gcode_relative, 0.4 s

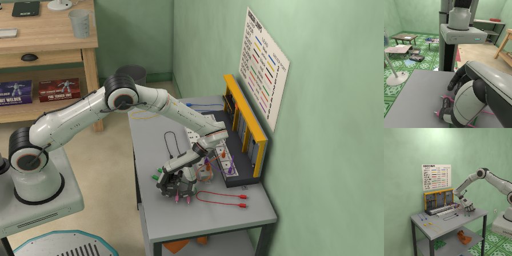R 513 -172 815, -24 -42 -87, -87 49 0, 10, tips 25 44 154, 25 90 157, 9 61 105, -14 57 94, -31 56 84. Base. Camera 66 -1074 2033, 37 66 -65, 89 -45 4

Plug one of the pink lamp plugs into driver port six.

G91 G1 X-10.6 Y3.7 Z-9.0 A0.1 B0.3 C-0.1 S10.3
